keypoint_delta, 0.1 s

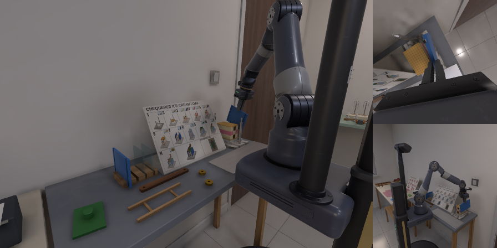R 322 179 1055, -16 96 22, 88 4 48, 7. Base. Camera 385, 0 25 97, 100 0 0

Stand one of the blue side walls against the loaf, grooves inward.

R496529496505499503493499496 B500500500
